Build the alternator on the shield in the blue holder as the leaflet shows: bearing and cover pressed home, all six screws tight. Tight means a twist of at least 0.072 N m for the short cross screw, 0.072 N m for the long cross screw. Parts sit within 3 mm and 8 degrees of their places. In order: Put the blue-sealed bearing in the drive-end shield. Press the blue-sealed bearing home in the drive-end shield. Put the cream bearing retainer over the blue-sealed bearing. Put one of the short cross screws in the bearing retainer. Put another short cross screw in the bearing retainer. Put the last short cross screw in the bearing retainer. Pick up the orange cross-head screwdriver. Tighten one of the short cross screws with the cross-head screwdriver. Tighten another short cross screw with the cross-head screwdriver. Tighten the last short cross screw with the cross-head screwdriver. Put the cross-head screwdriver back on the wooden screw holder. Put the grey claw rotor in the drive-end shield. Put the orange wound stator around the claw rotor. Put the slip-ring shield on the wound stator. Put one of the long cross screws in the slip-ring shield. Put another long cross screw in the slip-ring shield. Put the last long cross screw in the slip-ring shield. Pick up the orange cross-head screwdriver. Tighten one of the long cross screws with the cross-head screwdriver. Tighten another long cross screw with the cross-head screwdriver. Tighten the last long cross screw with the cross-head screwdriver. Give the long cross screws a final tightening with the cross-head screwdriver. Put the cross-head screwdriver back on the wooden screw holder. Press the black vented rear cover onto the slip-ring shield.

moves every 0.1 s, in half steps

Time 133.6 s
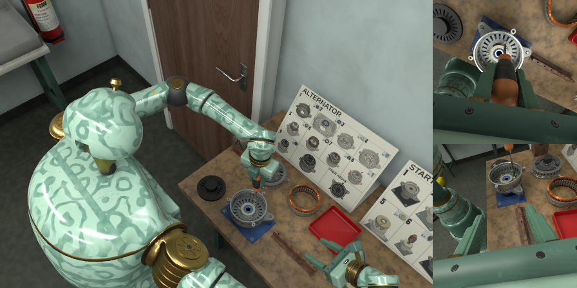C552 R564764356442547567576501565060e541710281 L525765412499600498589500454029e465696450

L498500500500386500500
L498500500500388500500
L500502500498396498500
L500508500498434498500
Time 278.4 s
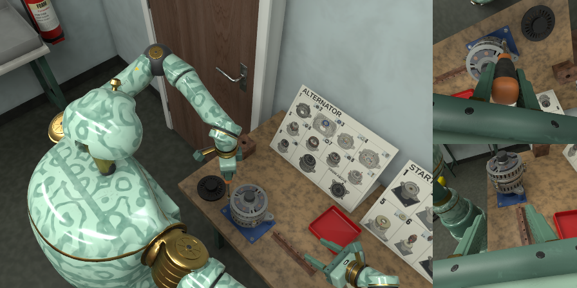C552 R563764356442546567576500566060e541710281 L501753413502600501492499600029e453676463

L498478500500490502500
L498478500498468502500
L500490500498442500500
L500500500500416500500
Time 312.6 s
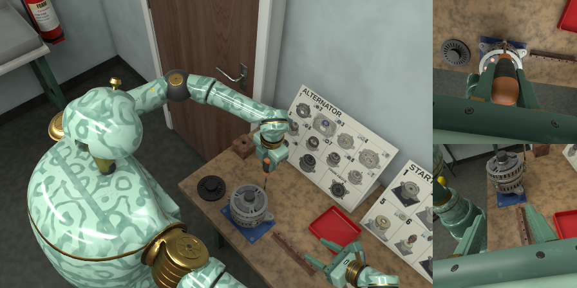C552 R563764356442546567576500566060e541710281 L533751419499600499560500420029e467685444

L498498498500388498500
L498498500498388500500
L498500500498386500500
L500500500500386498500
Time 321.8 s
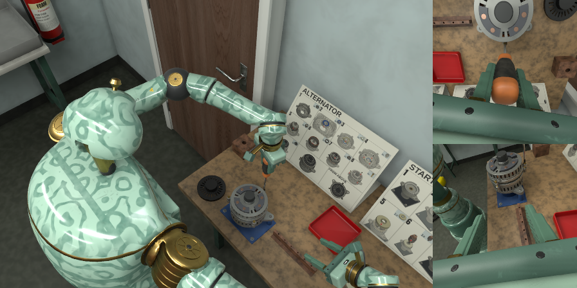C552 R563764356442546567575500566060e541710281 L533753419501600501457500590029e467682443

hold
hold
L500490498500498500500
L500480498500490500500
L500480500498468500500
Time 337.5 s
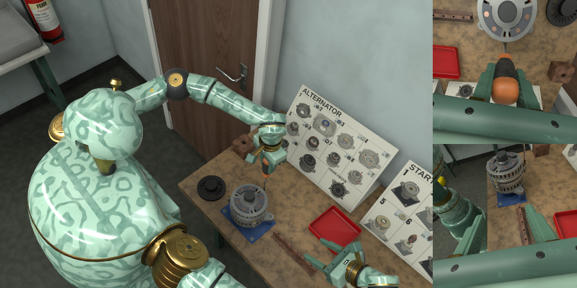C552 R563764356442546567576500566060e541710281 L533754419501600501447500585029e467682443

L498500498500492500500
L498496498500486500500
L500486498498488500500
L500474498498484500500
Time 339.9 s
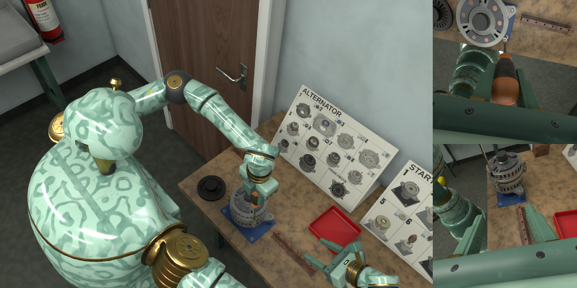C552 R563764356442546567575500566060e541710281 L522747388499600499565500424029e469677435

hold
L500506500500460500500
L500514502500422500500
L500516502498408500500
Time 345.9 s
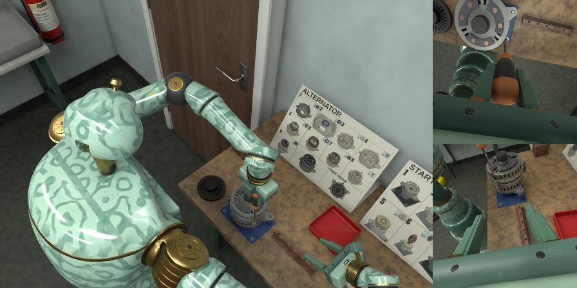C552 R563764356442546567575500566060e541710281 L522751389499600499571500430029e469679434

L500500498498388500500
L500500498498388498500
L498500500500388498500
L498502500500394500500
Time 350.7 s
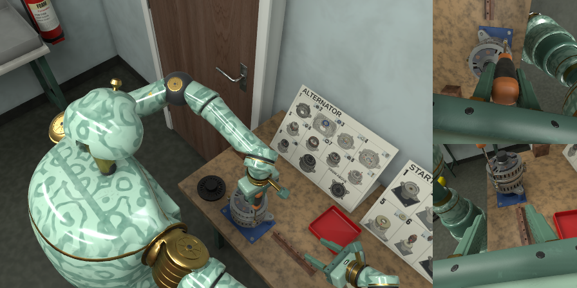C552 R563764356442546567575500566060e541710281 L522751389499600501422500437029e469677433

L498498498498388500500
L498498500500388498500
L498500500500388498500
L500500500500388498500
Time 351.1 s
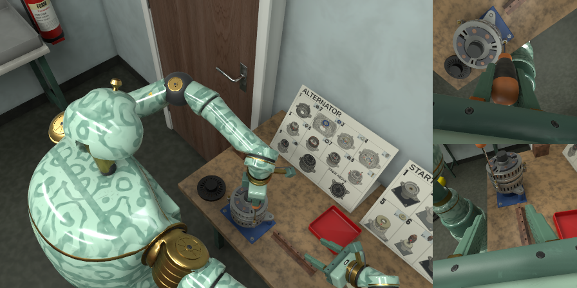C552 R563764356442546567576500566060e541710281 L522751389498600500485500401029e469677433

L500500500498388500500
L498498500498388500500
L498498500500386498500
L500498500500386498500
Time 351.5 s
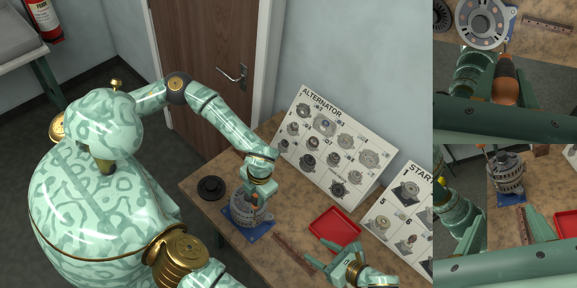C552 R563764356442546567576500566060e541710281 L522751389499600499572500430029e469678434

L500498500498388498500
L498500500498388500500
L498500498500388500500
L500498498500396500500
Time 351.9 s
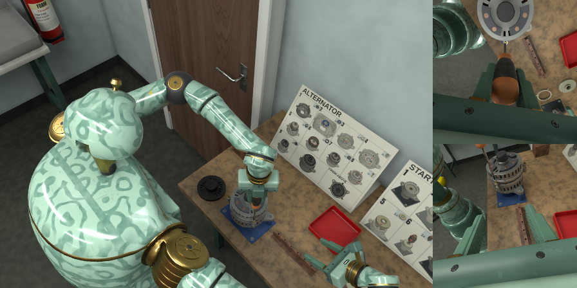C552 R563764356442546567576500566060e541710281 L522751389500600498600500506029e469678435

L500498498500434500500
L498498500
hold
L498498500500500498500
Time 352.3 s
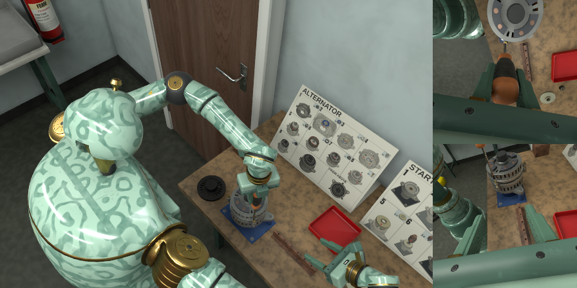C552 R563764356442546567575500566060e541710281 L522751389500600498597500525029e469678435

hold
hold
L502504502
L502508502498500500500
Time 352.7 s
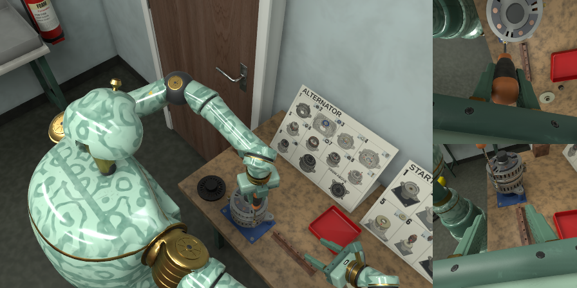C552 R563764356442546567576500566060e541710281 L523751389501600498597500525029e469678435

L500514500
L500516500500502500500
L500510500500518500500
L500506500500538500500
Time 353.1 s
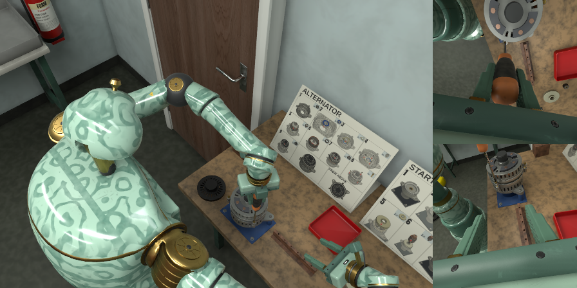C552 R563764356442546567575500566060e541710281 L523753389500600498599500517029e469680435

L500508500502572500500
L498508500502600500500
L498508502502614500500
L500506502500616500500
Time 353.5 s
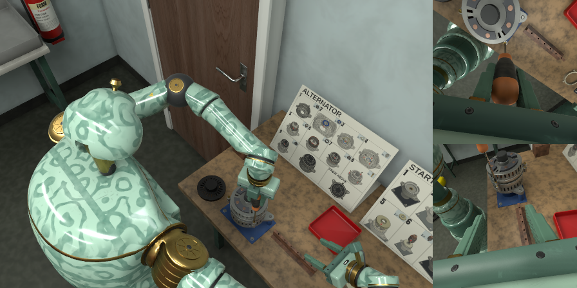C552 R563764356442546567576500566060e541710281 L522753389499600498584500446029e469679434

L500506502502616500500
L500506500502616500500
L500506502502616500500
L502506502502618500500
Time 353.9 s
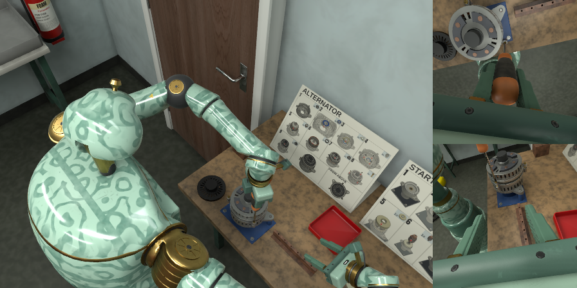C552 R563764356442546567575500566060e541710281 L522753389497600500514500401029e470679433

L502506502500618500500
L502506502500616500500
L502506500500616498500
L502506500500616498500
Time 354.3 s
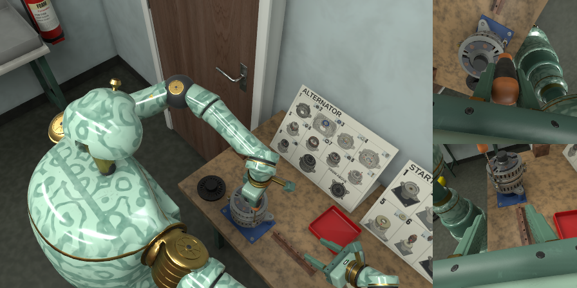C552 R563764356442546567575500566060e541710281 L522753389498600501434500425029e470678432

L502506500500618500500
L502506500500618500500
L502506500500616500500
L502506500500616500500
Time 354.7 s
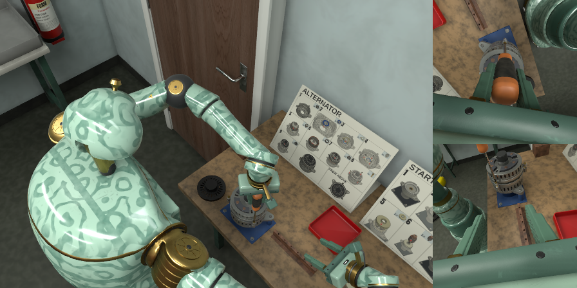C552 R563764356442546567575500566060e541710281 L522753389499600503400499502029e470677431

L502506500498616500500
L502506500498616500500
L500506498500616500500
L500506498500618500500
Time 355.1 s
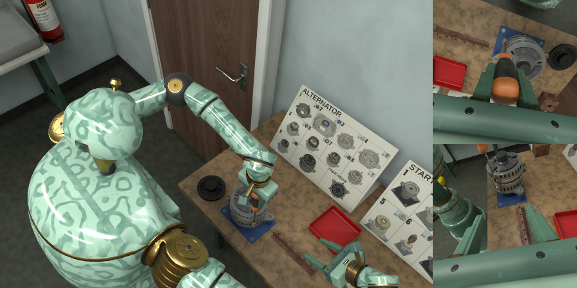C552 R563764356442546567576500566060e541710281 L523753389501600502436499577029e469677432

L500506498500618500500
L500506498500608500500
L500506498500568500500
L500506498498526500500
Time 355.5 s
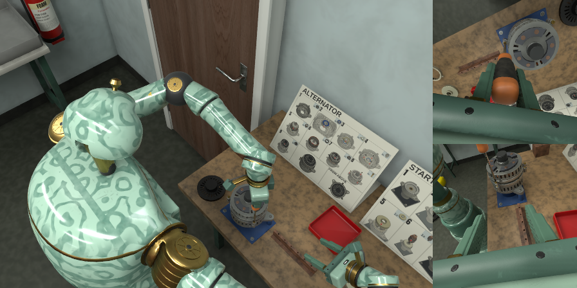C552 R563764356442546567576500566060e541710281 L523753389502600501493499600029e469677433

hold
hold
L500492500498498500500
L500480500498490500500
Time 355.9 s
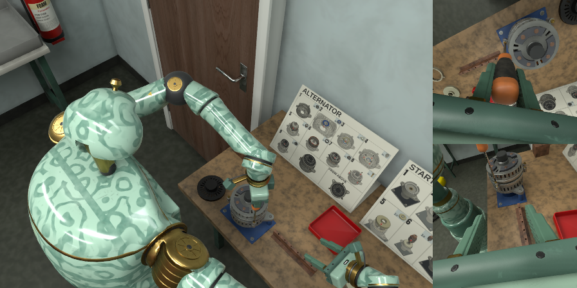C552 R563764356442546567576500566060e541711281 L523752389502600500493500600029e469677433

L500482500498466500500
L498492500500442500500
L498498500500418498500
L500500500500398498500
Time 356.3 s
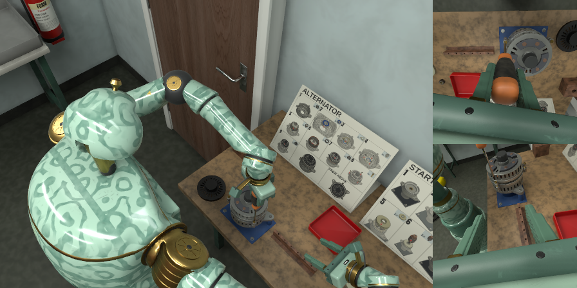C552 R563764356442546567576500566060e541710281 L523751389502600501446500584029e469675433

L500500500498390498500
L498500500498388498500
L498500502498388500500
L498500500498388500500
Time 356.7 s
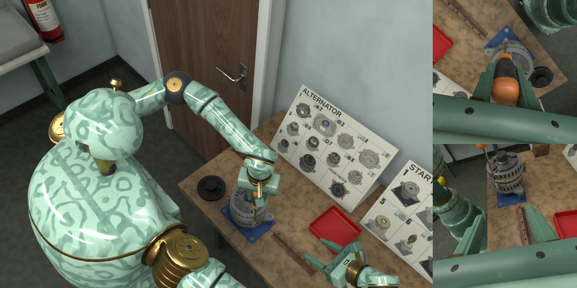C552 R563764356442546567576500566060e541710281 L523751389500600502401500516029e469675432

L498500500500388498500
L498498500500388498500
L498498500498388498500
L498500500498388498500
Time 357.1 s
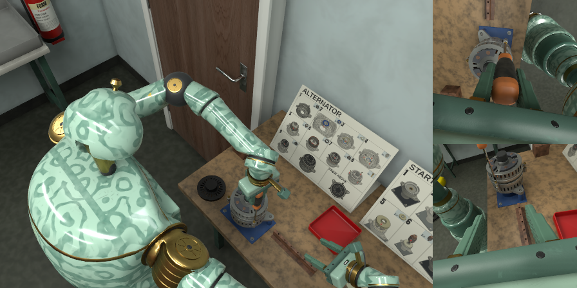C552 R563764356442546567576500566060e541710281 L523751389499600502416500445029e469676432

L498500500500388500500
L498500498500388500500
L498500498500388498500
L498500500498388498500
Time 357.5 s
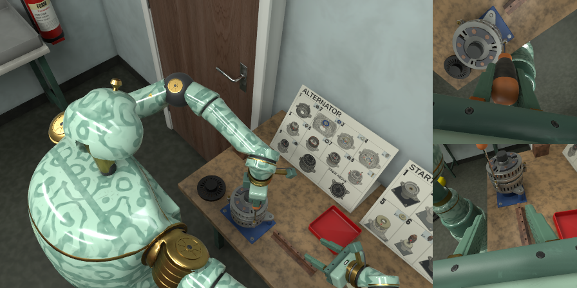C552 R563764356442546567575500566060e541710281 L522751389498600500495500400029e469676432

L500498500498388498500e499508510
L500500500500388498500
L498500500500388500500
L498500498498388500500
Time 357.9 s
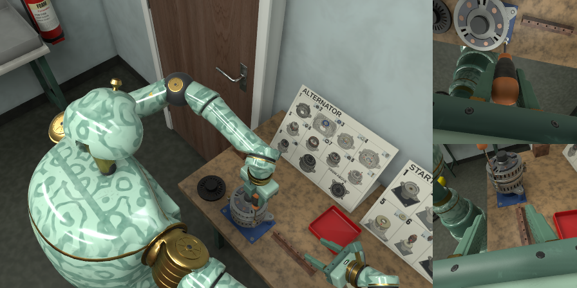C552 R563764356442546567575500566060e541710281 L522752389498600499564500423029e469677433

L500500500498388498500
L500500500500388498500
L500498500500388500500
L498500500498394500500
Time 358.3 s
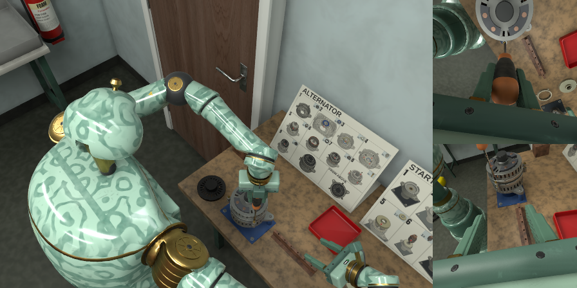C552 R563764356442546567575500566060e541710281 L523752389500600498600500506029e469678434

L498508500498434498500
L498514500500480500500
L500510500500514500500
L500508500500538500500
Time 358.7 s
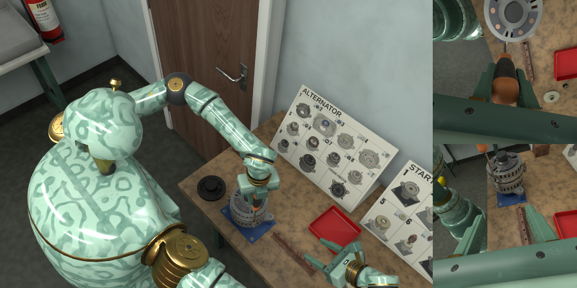C552 R563764356442546567575500566060e541710281 L523753389500600498599500517029e469678434

L500508500502572500500
L498506500502602500500
L498506502502614500500
L500506502500616500500
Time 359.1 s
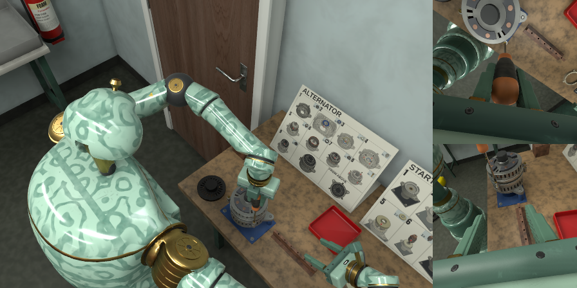C552 R563764356442546567576500566060e541710281 L522753389499600498584500446029e469678434

L500506502502618502500
L500506502502618500500
L500506502502616500500
L500506502500616500500
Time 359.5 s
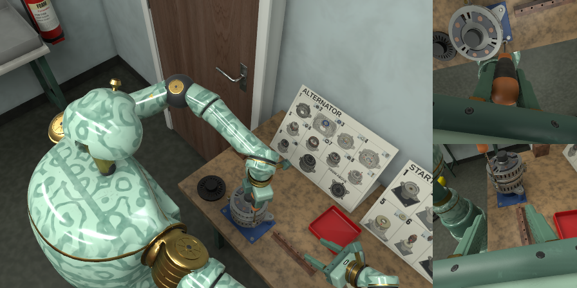C552 R563764356442546567575500566060e541710281 L522753389497600499514500401029e470678432

L502506502500618500500
L502506500500618500500
L502506500502618500500
L502506500500618498500
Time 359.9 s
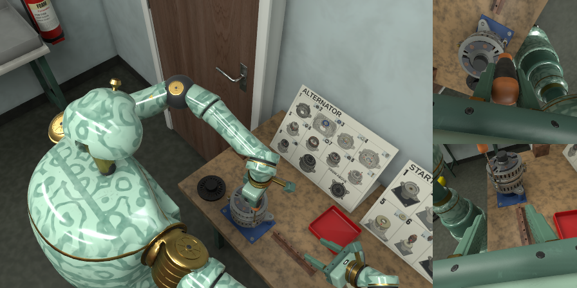C552 R563764356442546567575500566060e541710281 L522753389497600502434500425029e470678431

L502506502500618500500
L502506500500618500500
L502506500500616500500
L502506500498616500500
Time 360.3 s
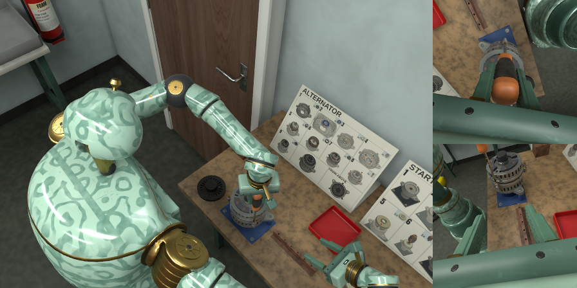C552 R563764356442546567575500566060e541710281 L522754389499600503400499501029e470677431

L502506500498618500500
L500506498500618500500
L500506498500618500500
L502506498500618500500
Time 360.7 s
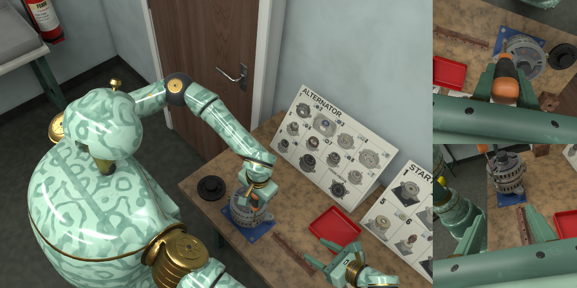C552 R563764356442546567575500566060e541710281 L522754389501600502428499570029e469677432

L502506498500618502500
L500506498500610502500
L500506500498570500500
hold
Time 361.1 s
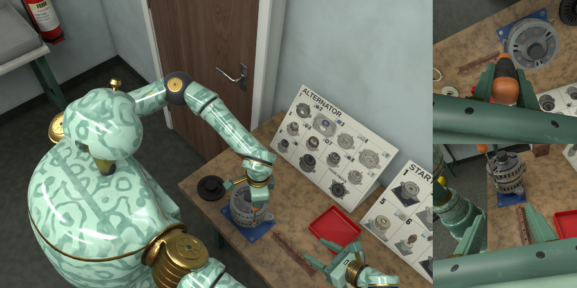C552 R563764356442546567576500566060e541710281 L523754389502600501492500600029e469677433

hold
L500506498500502500500
hold
hold
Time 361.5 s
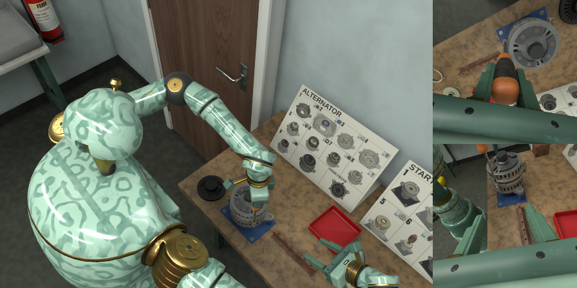C552 R563764356442546567576500566060e541710281 L523754389502600501494499600029e469677433

L500492500498498500500
L500480500498490500500
L500482500500468500500
L498492500500442498500
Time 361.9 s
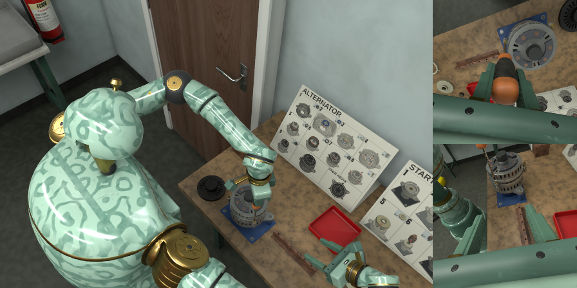C552 R563764356442546567575500566060e541710281 L523751389502600501477500597029e469675433

L498498500500416498500
L498500500498398498500
L498500500498390498500
L498500500498388500500
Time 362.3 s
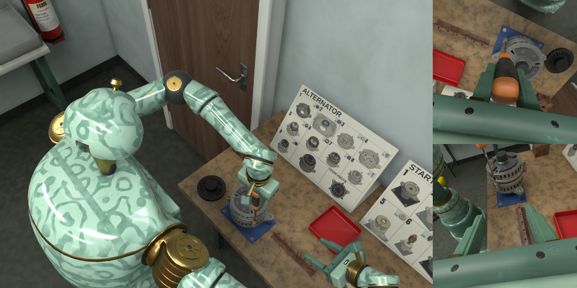C552 R563764356442546567576500566060e541710281 L523751389501600502416500555029e469675432

L498500500498388500500
L498500500500388498500
L498500500500388498500
L498498500498388498500
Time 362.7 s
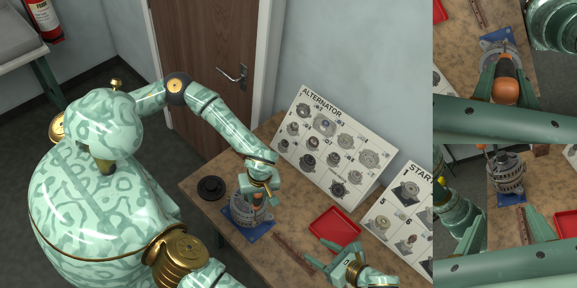C552 R563764356442546567576500566060e541710281 L523751389499600502403500474029e469675431

L498500500498388498500
L500500500500388498500
L498500500500388498500
L498498500498388498500
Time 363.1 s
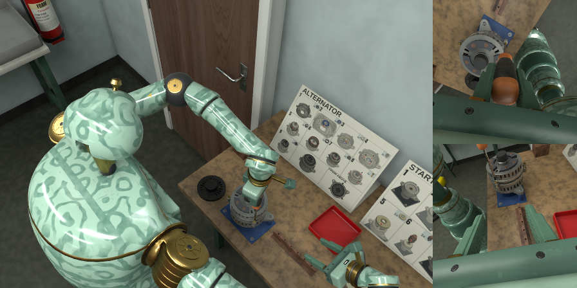C552 R563764356442546567575500566060e541710281 L522752389498600501455500411029e469676431

L498498500498388498500
L498500500498388500500
L498500498500388500500
L500500498500388500500
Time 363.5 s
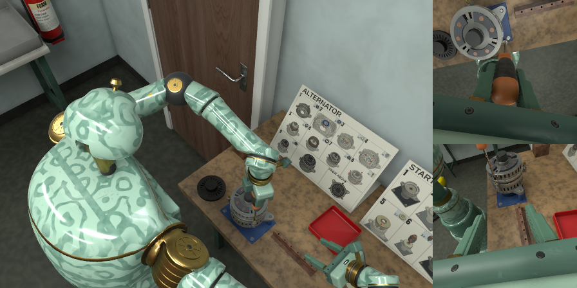C552 R563764356442546567575500566060e541710281 L522752389498600499537500407029e469676432

L500500500500388498500
L498500500498388498500
L498498500498388498500
L500498500498388500500e500506508
